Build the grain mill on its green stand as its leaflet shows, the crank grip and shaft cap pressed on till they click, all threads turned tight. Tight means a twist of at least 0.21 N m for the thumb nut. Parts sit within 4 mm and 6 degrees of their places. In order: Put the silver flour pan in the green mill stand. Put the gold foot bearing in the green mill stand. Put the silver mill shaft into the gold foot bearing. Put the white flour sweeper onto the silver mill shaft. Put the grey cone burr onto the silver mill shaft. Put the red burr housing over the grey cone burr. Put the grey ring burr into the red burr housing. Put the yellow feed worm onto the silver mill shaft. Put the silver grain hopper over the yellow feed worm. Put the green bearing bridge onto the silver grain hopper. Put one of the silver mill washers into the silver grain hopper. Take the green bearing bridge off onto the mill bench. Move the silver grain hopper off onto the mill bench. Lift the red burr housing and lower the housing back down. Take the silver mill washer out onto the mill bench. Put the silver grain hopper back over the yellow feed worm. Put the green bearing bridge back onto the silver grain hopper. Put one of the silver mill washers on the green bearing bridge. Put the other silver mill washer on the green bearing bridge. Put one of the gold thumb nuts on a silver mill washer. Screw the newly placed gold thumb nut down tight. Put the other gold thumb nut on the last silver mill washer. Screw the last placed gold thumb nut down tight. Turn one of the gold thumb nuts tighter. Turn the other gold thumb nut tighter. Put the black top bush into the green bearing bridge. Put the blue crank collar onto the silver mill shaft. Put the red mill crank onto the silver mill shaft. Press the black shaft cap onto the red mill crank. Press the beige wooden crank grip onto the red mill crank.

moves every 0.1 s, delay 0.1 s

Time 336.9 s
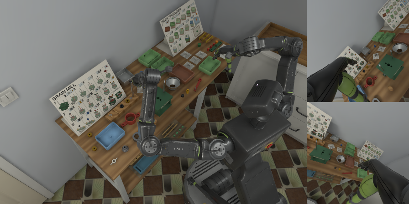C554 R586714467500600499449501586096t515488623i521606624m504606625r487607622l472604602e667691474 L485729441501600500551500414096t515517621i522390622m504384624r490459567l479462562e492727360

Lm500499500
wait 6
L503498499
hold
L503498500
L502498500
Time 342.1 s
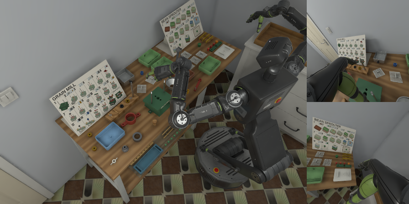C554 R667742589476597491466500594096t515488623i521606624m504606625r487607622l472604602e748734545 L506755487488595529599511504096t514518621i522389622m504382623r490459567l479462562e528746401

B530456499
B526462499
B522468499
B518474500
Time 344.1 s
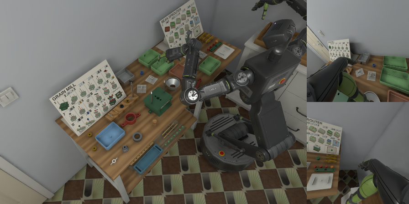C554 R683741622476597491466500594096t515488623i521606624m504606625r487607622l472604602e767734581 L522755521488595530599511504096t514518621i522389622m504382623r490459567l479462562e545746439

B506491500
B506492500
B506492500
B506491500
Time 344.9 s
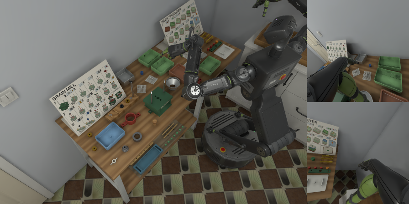C554 R687741630476597491466500594096t515488623i521606624m504606625r487607622l472604602e770734590 L526756530488595530599511504096t514518621i522389622m504382623r490459567l479462562e549746447

B505492500
B505492500
B505492500
B505493500
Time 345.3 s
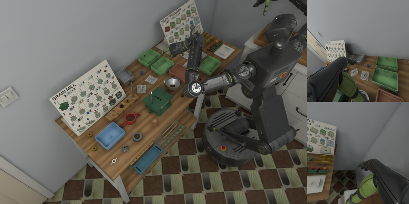C554 R689741634476597491466500594096t515488623i521606624m504606625r487607622l472604602e773734593 L528756534488595530599511504096t514518621i522389622m504382623r490459567l479462562e551746451

B505494500
B505494500
B504494500
B503495500
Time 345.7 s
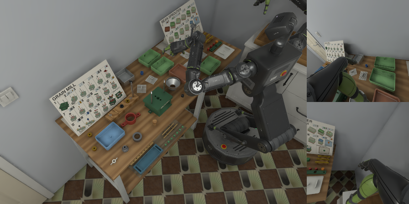C554 R691741637476597491466500594096t515488623i521606624m504606625r487607622l472604602e774734597 L529756537488595530599511504096t514518621i522389622m504382623r490459567l479462562e553746454

B503495500
B503496500
B502497500
B501498500
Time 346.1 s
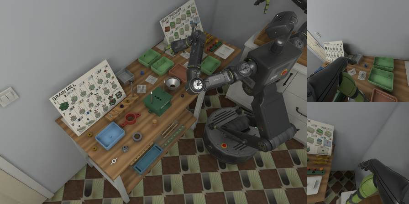C554 R692741639476597491466500594096t515488623i521606624m504606625r487607622l472604602e775734599 L531755539488595530599511504096t514518621i522389622m504382623r490459567l479462562e554746456

B501498500
hold
hold
hold
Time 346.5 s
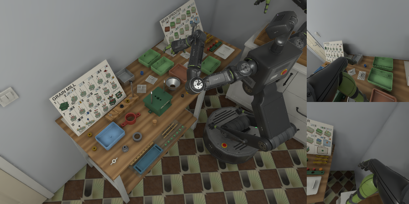C554 R692741640476597491466500594096t515488623i521606624m504606625r487607622l472604602e776734600 L531756540488595530599511504096t514518621i522389622m504382623r490459567l479462562e554746457

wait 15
L499500499
L489505498501497500500
L477512497502494500500
L467518495503492499500
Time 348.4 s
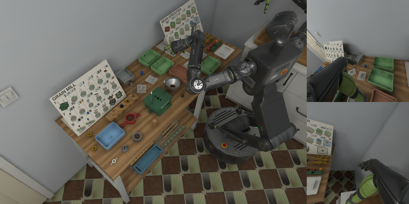C554 R692741640476597491466500594096t515488623i521606624m504606625r487607622l472604602e776734600 L529757539488595530599511506096t514518621i522389622m504382623r490459567l479462562e554746457

L460521494503489499500
L457523494504488500500
L455523494504488500500
L455523493504488500500
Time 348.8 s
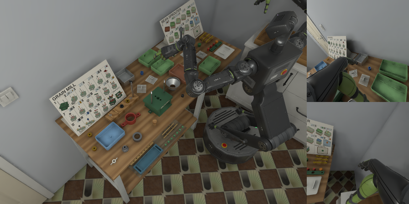C554 R692741640476597491466500594096t515488623i521606624m504606625r487607622l472604602e776734600 L512766537484593532597509521096t514518621i522389622m504382623r490459567l479462562e555748455

L455523493504488500500
L455524494504488500500
L455523494504488500500
L455523494504488501500
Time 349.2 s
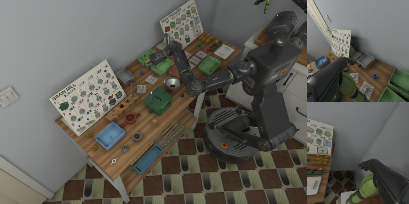C554 R692741640476597491466500594096t515488623i521606624m504606625r487607622l472604602e776734600 L495775534480592534593507536096t514518621i522389622m504382623r490459567l479462562e554748457

L456523495504488501500
L456523494504488500500
Re500500500 L456523494504488500500e492498528
L456523494504488500500
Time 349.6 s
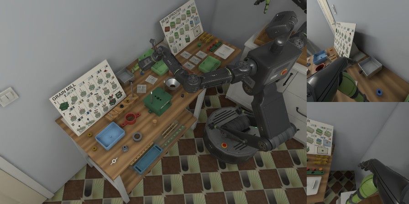C554 R692741640476597491466500594096t515488623i521606624m504606625r487607622l472604602e776734600 L474786532474590535585504552096t514518621i522389622m504382623r490459567l479462562e551749465

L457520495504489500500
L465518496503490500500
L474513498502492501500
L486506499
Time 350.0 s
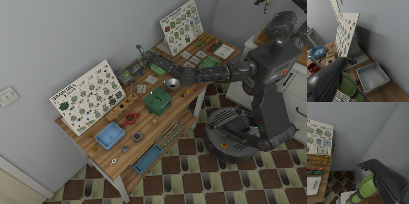C554 R692741640476597491466500594096t515488623i521606624m504606625r487607622l472604602e776734600 L455796529470589535576500566096t514518621i522389622m504382623r490459567l479462562e548750481

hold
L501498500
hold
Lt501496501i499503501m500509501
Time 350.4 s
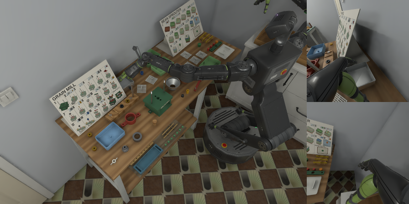C554 R692741640476597491466500594096t515488623i521606624m504606625r487607622l472604602e776734600 L450799528467588534572500569096t514518621i522389622m504382623r490459567l479462562e547751486

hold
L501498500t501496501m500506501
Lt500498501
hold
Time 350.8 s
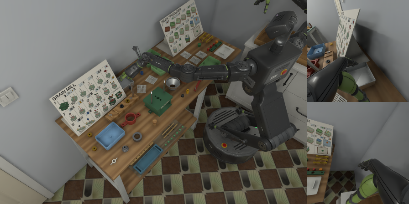C554 R692741640476597491466500594096t515488623i521606624m504606625r487607622l472604602e776734600 L450799528467588534572500569096t515515622i521395624m504390625r490459567l479462562e547751486

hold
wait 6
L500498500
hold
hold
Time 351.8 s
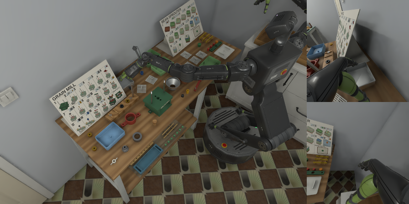C554 R692741640476597491466500594096t515488623i521606624m504606625r487607622l472604602e776734600 L449799528467588534572500569096t515514622i521396625m504390625r490459567l479462562e547751486

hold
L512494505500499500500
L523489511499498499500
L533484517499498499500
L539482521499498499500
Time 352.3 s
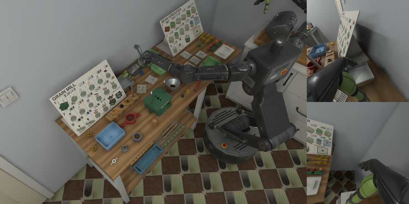C554 R692741640476597491466500594096t515488623i521606624m504606625r487607622l472604602e776734600 L454797531467589533571500570096t515514622i521396625m504390625r490459567l479462562e547750484

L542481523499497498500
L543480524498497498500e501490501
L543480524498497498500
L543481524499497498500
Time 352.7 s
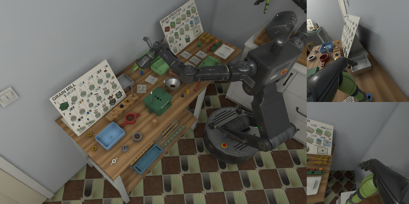C554 R692742640476597491466500594096t515488623i521606624m504606625r487607622l472604602e776734600 L471790541467590530568500573096t515514622i521396625m504390625r490459567l479462562e548747481

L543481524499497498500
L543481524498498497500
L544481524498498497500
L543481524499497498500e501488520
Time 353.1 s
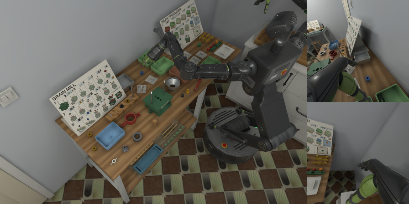C554 R692741640476597491466500594096t515488623i521606624m504606625r487607622l472604602e776734600 L489782551468591527565500576096t515514622i521395625m504390625r490459567l479462562e548744486

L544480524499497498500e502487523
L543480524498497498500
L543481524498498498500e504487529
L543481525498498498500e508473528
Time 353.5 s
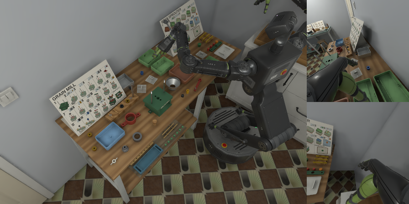C554 R692742640476597491466500594096t515488623i521606624m504606625r487607622l472604602e776734600 L508774561469592524561500579096t515514622i521395625m504390625r490459567l479462562e548740496

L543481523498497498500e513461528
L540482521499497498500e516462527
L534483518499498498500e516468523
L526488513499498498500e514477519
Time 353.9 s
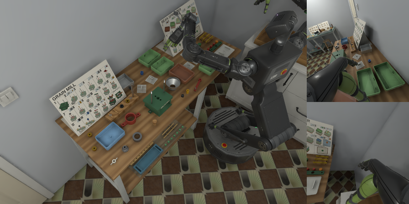C554 R692742640476597491466500594096t515488623i521606624m504606625r487607622l472604602e776734600 L526766572470593521558500581096t515514622i521395625m504390625r490459567l479462562e553726507

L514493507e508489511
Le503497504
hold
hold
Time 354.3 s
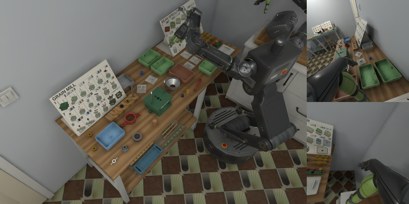C554 R693742640476597491466500594096t515488623i521606624m504606625r487607622l472604602e776734600 L533763576471594519557500582096t515514622i521395624m504390625r490459567l479462562e557720513

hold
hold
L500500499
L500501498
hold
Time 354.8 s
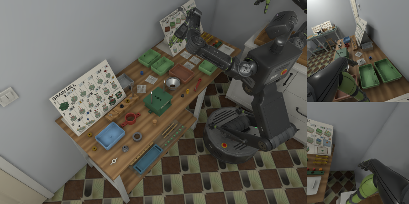C554 R692742640476597491466500594096t515488623i521606624m504606625r487607622l472604602e776734600 L533763576472594519557500582096t515514622i521395624m504390625r490459567l479462562e557720512

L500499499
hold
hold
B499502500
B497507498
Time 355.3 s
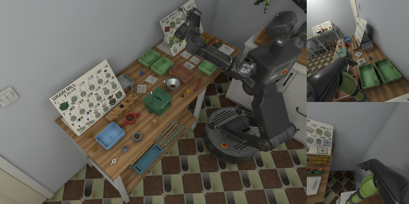C554 R692742640476597491466500594096t515488623i521606624m504606625r487607622l472604602e776734600 L533764576472594519557500582096t515514622i521395624m504390625r490459567l479462562e557720512

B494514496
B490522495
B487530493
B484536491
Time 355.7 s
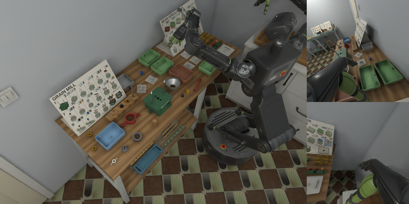C554 R691742636476597491467501594096t515488623i521606624m504606625r487607622l472604602e773734594 L531764573472594519558501582096t515514622i521395624m504390625r490459567l479462562e553720508

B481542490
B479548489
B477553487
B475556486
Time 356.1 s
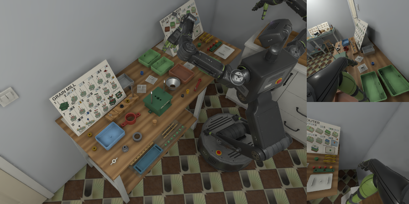C554 R682742619475597492470500595096t515488623i521606624m504606625r487607622l472604602e763734575 L520763561472594520560500580096t515514622i521395624m504390625r490459567l479462562e541720496

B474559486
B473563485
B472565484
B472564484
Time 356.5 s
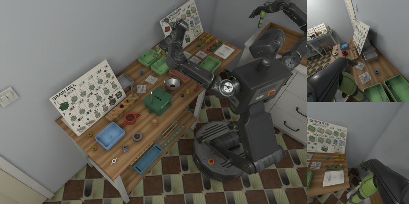C554 R672742599475597493474500596096t515488623i521606624m504606625r487607622l472604602e749734549 L508763548473594521563500578096t515514622i521395624m504390625r490459567l479462562e524720480

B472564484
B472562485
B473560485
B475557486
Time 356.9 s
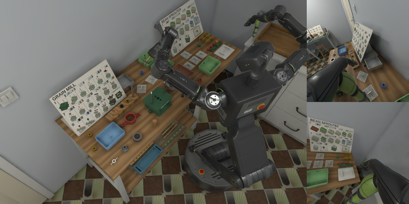C554 R655741572475597494479500598096t515488623i521606624m504606625r487607622l472604602e733734521 L489764529475594523567500574096t515514622i521395624m504390625r490459567l479462562e505720463

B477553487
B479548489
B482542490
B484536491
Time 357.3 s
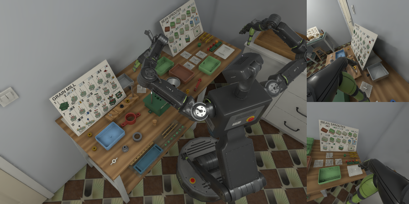C554 R642741552475597495483500599096t515488623i521606624m504606625r487607622l472604602e718734498 L474764516476594524570500571096t515514622i521395624m504390625r490459567l479462562e487720450

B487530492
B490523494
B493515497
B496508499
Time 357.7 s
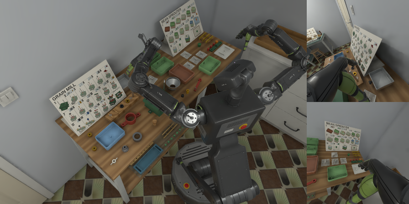C554 R634741541475597496485500599096t515488623i521606624m504606625r487607622l472604602e709734486 L466764509476594525572500570096t515514622i521394624m504390625r490459567l479462562e477720443

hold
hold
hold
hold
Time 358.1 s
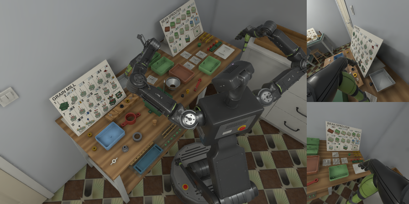C554 R634742540475597496485500599096t515488623i521606624m504606625r487607622l472604602e707734484 L465764508476594525572500569096t515514622i521394624m504390625r490459567l479462562e476720441

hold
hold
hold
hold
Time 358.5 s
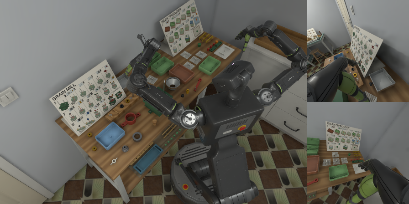C554 R633741540475597496485500599096t515488623i521606624m504606625r487607622l472604602e707734484 L465764508476594525572500570096t515514622i521394624m504390625r490459567l479462562e476720441

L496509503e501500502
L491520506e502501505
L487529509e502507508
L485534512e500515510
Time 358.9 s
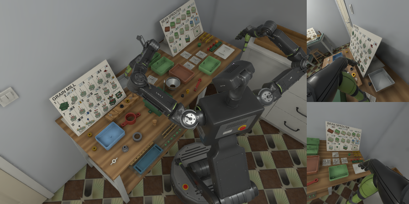C554 R634741540475597496485500599096t515488623i521606624m504606625r487607622l472604602e707734484 L463768510476594524572500569096t515514622i521394624m504390625r490459567l479462562e476720442

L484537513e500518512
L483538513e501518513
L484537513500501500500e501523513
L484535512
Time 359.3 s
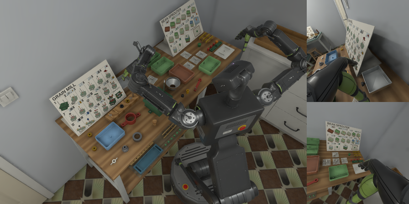C554 R634742540475597496485500599096t515488623i521606624m504606625r487607622l472604602e707734484 L456785516476594524572500570096t515514622i521394624m504390625r490459567l479462562e477727447

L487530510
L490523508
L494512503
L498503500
